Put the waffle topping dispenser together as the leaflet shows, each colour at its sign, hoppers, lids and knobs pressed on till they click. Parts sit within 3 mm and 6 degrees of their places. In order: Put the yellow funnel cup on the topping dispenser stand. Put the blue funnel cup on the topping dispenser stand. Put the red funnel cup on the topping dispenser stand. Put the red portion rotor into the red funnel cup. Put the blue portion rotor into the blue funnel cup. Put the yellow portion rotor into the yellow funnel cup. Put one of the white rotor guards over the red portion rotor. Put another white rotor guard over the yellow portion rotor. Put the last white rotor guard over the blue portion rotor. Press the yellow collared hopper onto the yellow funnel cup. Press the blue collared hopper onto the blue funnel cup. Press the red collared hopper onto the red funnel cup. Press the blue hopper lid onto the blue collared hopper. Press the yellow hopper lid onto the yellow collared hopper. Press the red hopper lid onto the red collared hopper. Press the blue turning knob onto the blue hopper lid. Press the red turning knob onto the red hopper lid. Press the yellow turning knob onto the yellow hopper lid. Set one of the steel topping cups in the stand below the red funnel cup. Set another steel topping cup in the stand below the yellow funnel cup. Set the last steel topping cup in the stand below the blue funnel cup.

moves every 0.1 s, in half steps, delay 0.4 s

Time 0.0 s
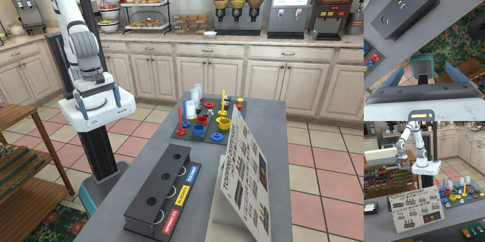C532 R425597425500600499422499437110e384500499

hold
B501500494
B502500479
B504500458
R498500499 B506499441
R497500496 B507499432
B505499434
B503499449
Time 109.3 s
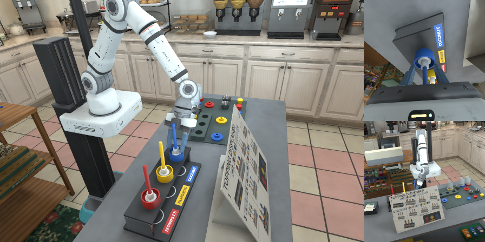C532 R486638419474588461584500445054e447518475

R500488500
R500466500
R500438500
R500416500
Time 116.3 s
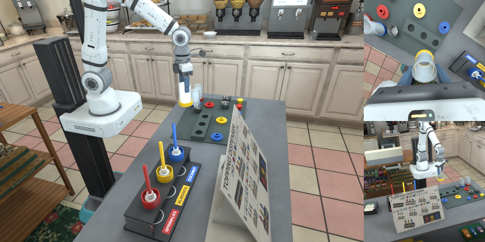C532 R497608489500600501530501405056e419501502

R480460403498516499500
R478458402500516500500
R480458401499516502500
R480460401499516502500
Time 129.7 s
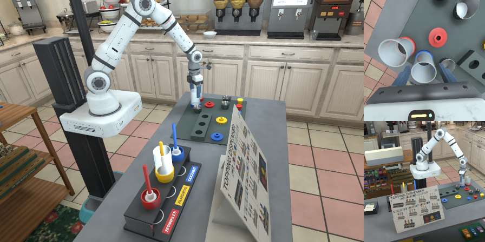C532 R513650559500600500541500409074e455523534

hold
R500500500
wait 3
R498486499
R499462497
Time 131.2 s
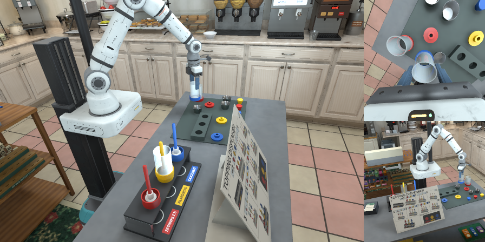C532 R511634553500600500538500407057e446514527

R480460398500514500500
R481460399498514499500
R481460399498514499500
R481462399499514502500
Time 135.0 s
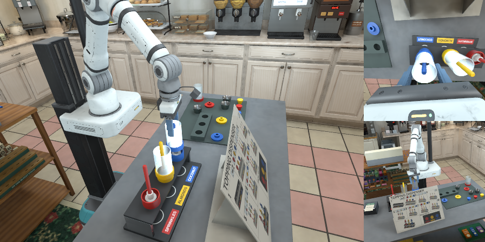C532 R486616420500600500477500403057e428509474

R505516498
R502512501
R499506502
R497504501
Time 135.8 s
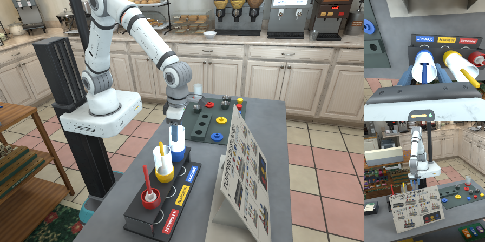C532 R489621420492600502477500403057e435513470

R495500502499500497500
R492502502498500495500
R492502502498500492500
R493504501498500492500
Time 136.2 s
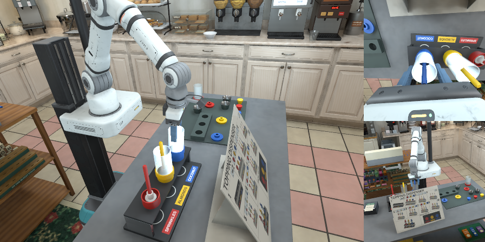C532 R488622420492600502477500403057e434513470

R496504500498500495500
R498504499499500497500
hold
hold
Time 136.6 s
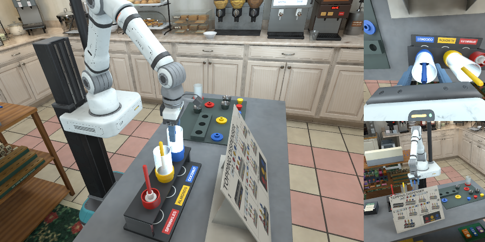C532 R487622420498600501477500403057e432511471

hold
R500506500
R500510500
R500508500
hold
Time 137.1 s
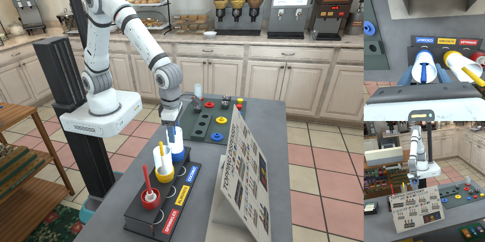C532 R486623420500600500477500403057e431511472

hold
hold
hold
R500510500
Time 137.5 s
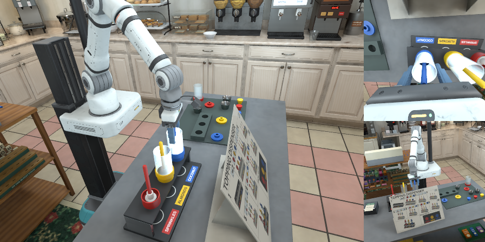C532 R486624420500600500477500403057e432511471

R500518500
R500526500
R498530499
R498534499
R498536499
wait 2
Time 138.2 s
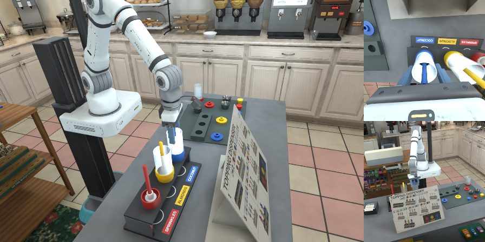C532 R486624420500600500477500403057e432512471

R498526499
R498516499
R498506499
R498500499
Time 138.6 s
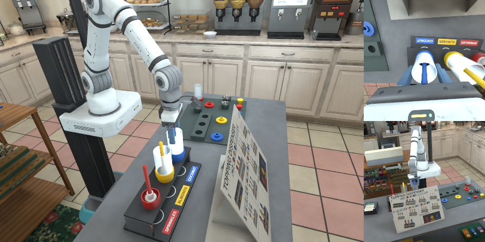C532 R487625420501600499477500403057e432512471

R497498501
R497498501
hold
hold
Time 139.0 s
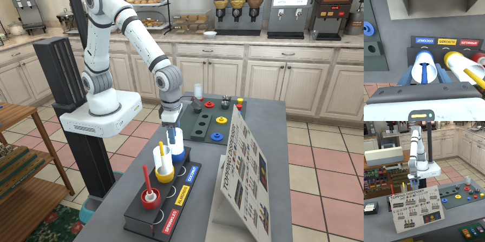C532 R487625420500600500477500403057e432512471

R497498501502500501517
hold
hold
hold
hold
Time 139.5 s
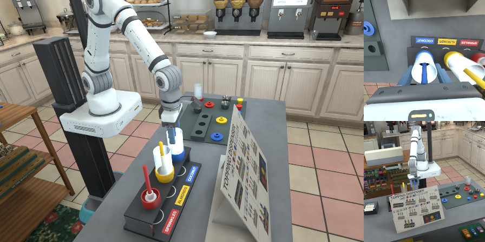C532 R487625420501600500477500403057e431511471

hold
R500488500
R500464500
R500434500
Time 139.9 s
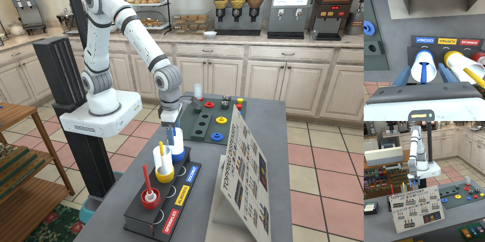C532 R486624420500600500477501403074e431511471

R500410500
R505414516500498500500
R510440549500492500500
R516472579500488500500
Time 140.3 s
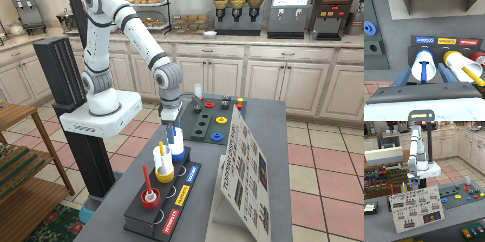C532 R486621420500600501477501403074e430510472

R520500599500488500500
R520516606500486500500
R520520606500484500500
R520520606502486501500
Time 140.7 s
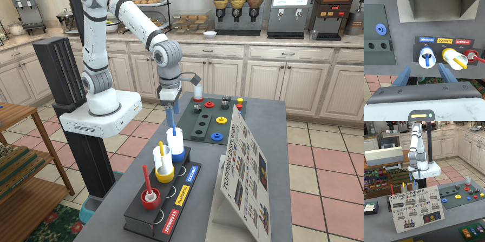C532 R487605425500600500480500402074e424506480

R520518606502486501500
R520520606500486500500
R520520606501486498500
R520518606503486499500
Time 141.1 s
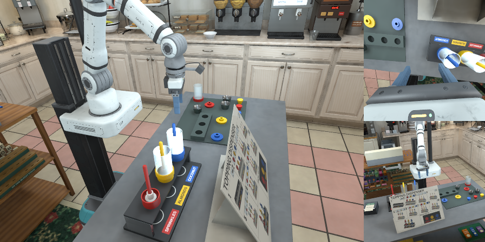C532 R492606447500600500490500400074e422503489

R523518605502486501500
R522520607500484500500
R522520607501484498500
R520520606503486499500
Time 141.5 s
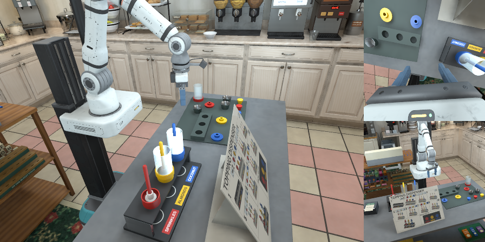C532 R496611469500600499501499400074e423502496

R520520606502486501500
R523520605502486501500
R523518605501486498500
R521520604501486498500
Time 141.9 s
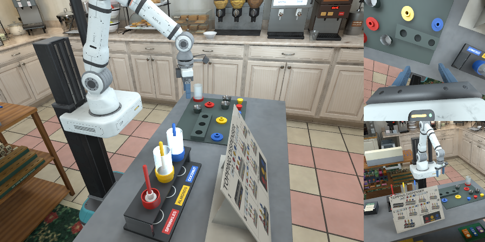C532 R501615492500600499512499401074e426502502

R520520606502484501500
R522520607502484501500
R523520605503486499500
R523520605501486498500
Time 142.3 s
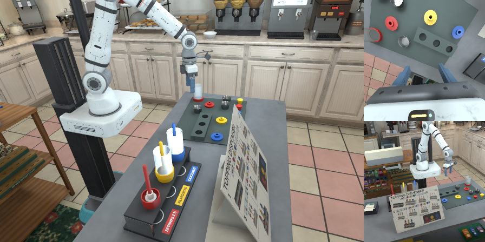C532 R505619515500600500522500402074e432504509

R522520607500486500500
R522520607500486500500
R521520604503486499500
R520522602503486499500
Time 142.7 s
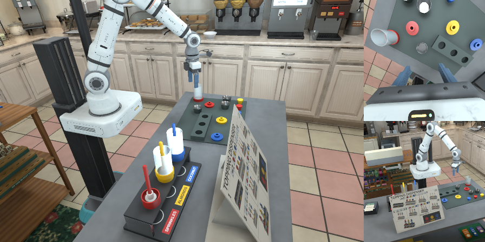C532 R510623538500600500533500406074e439508518

R520526599502486501500
R515534578500488500500
R509542543
R503534515
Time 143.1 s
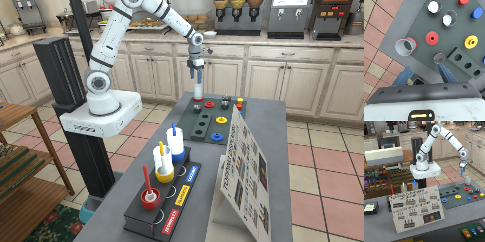C532 R514628561500600500543500410074e446515530

R501516503
hold
hold
hold
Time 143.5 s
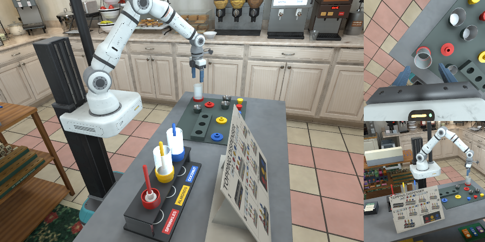C532 R517635577500600499550500413074e452522539

hold
R500516500
R500532500
R502544501
R502548501
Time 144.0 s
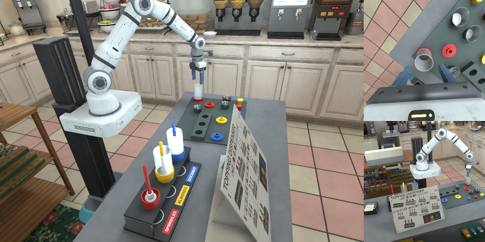C532 R518637577500600500550500413074e453523540

R499544502
R499532502
R500516500
hold
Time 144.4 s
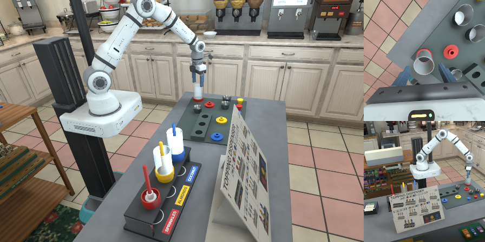C532 R518643578500600500550500413074e455526541

R500500500
hold
hold
R500500500500500500474
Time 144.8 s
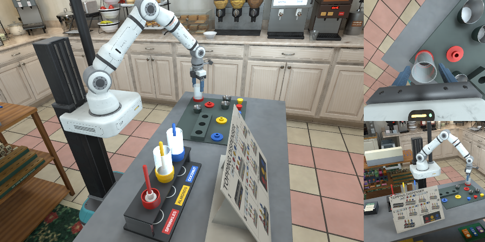C532 R518650578500600500550500413074e458529543

hold
hold
hold
hold
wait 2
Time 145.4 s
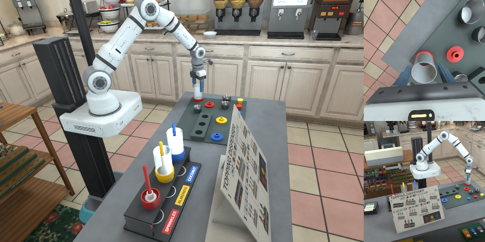C532 R518650578500600500550500413065e458530543

hold
R498474499
R499446497
R496420486
R493408471500502500500
R488412446500506500500
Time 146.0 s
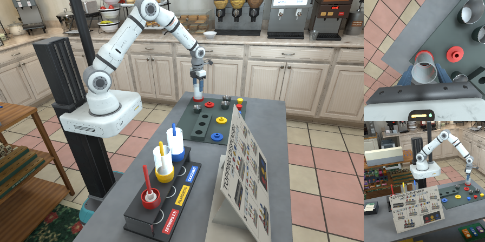C532 R518650578500600500550500413057e458530543

R482426424500508500500
R478446409499508502500
R475460403499510502500
R475468398500510500500
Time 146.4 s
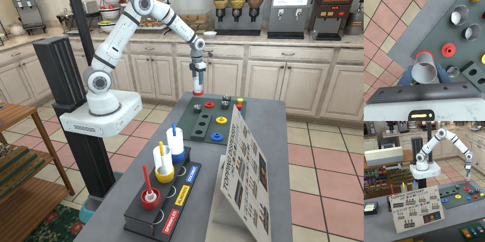C532 R517635575500600500549500413057e452522538

R474470395500510500500
R474470395500510500500
R473470397497510501500
R473470397497510501500
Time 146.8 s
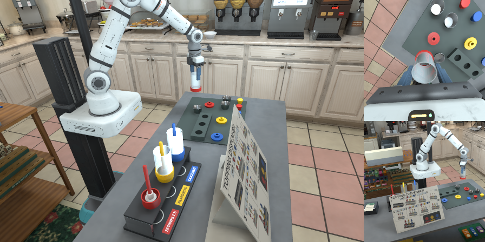C532 R513623556500600500543500410057e442512526

R476470396500512500500
R476470396500512500500
R476470396497510501500
R475470398497510501500
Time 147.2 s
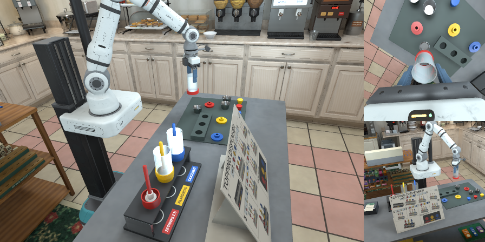C532 R507616534500600501536501407057e433505516

R476470396500510500500
R474470395500510500500
R474470395497510501500
R476470396497510501500
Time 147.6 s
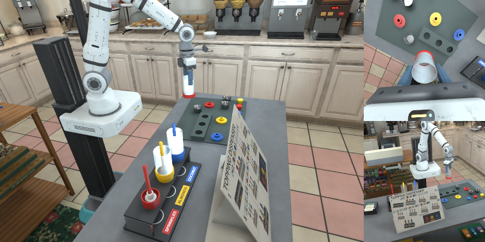C532 R502610512500600501529501404057e424502508

R477470395500510500500
R477468395500512500500
R476468396497512501500
R476470396497510501500
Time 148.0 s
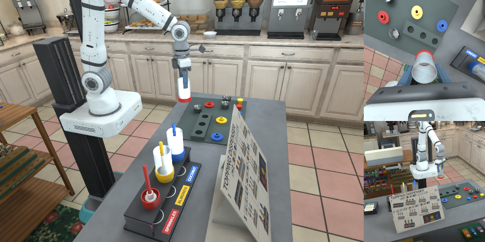C532 R496604490500600501521501402057e416500503

R477472395499510502500
R477470395500510500500
R477470395498510499500
R477470395498510499500
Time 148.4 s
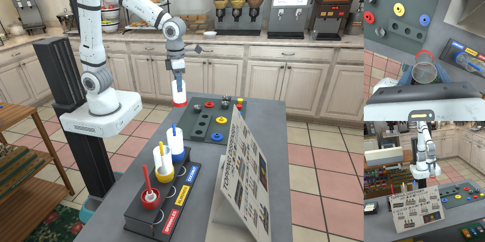C532 R491597468500600501513501401057e413499499

R477470395499510502500
R477470395499510502500
R474470395497510501500
R474470395498510499500
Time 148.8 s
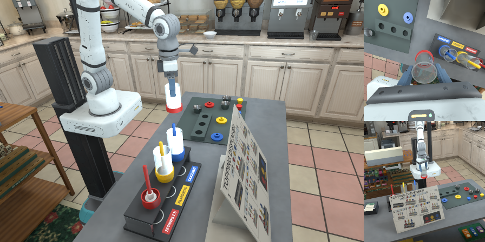C532 R485591446500600501506501400057e413500494

R474472395500510500500
R476472396500510500500
R476472396500512500500
R476470396497512501500
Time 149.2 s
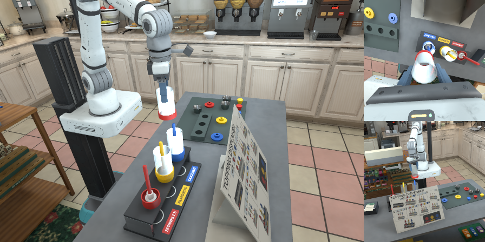C532 R480584423500600500498500400057e416502485

R474472395497510501500
R474480395500510500500
R475494398500510500500
R479528412498508499500
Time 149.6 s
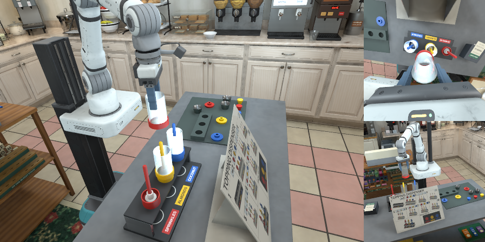C532 R475578401500600501490501400057e419506473

R484564432498506499500
R490588460
R495596484499502502500
R498596499
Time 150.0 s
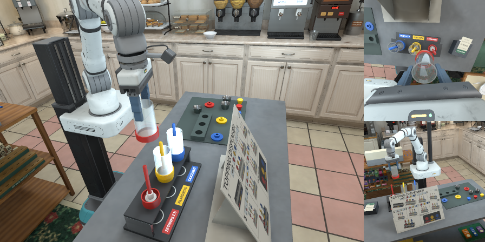C532 R470574381500600501483501401057e422514458

R501590503
R499588502
R499580502
R499548502
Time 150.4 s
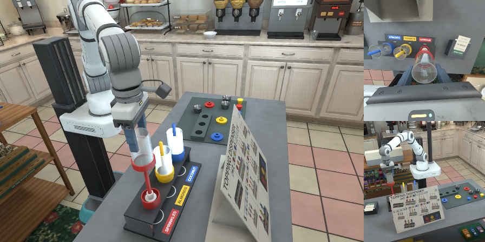C532 R467591369500600501480501402057e424520450

hold
hold
hold
R500512500
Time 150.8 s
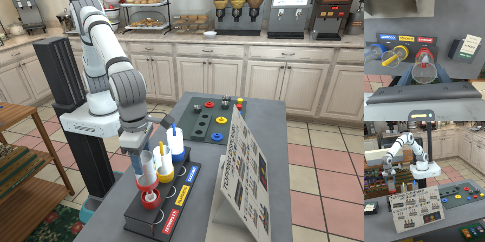C532 R467609369500600500479500402057e425523447

R500524500
R500522500
R500512500
R500506500
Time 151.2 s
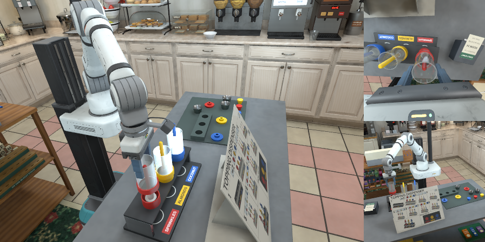C532 R467611369500600500480500402057e426524446

hold
hold
hold
hold
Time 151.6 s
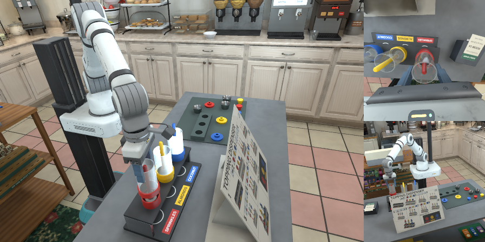C532 R467616369500600500480500402057e426525445

R503504499500500504500
R508512498502500508500
R513520498503500511500
R510522498503500511500
R504516500501500507500
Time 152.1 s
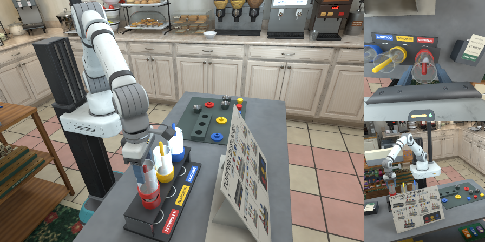C532 R467616369500600500480500402057e426525445

R500512500
R500508500
R500506500
R497502501
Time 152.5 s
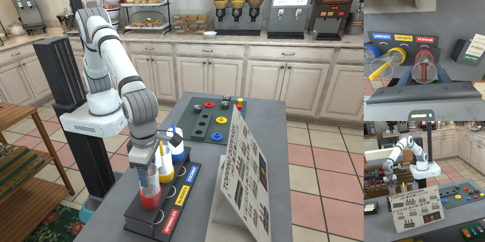C532 R469620368493600502479501402057e430529443

R495500502
R495500502
R495500502
R495500502499500497500
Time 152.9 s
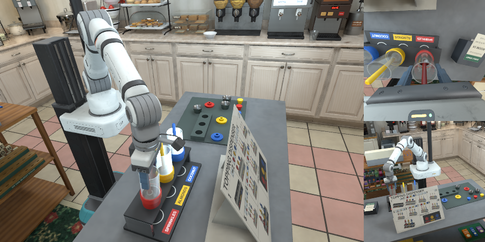C532 R469622368491600502479500402057e431530442

R493502501499500493500
R493502501498500490500
R495502502498500492500
R497504501497500494500
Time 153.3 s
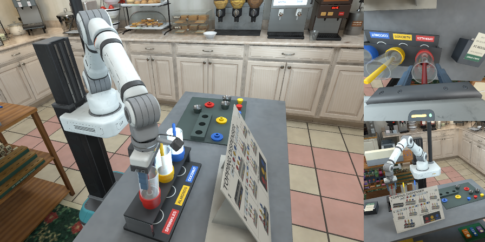C532 R468622368492600502479500402057e430530442

hold
R500502500499500497500
R500500500
hold
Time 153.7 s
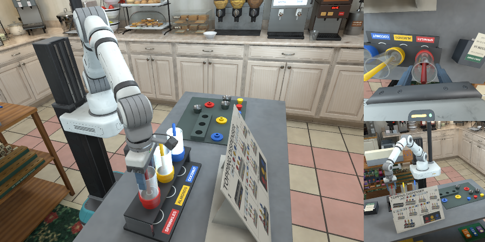C532 R467623369498600501479500402057e428527443

hold
R500506500
R500510500
R500508500
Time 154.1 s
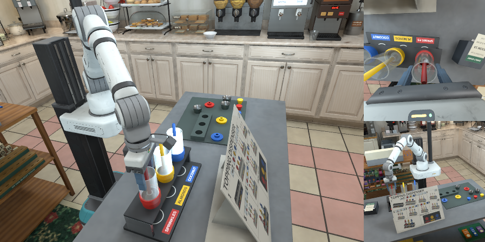C532 R467623369500600500479500402057e427527443

hold
hold
hold
hold
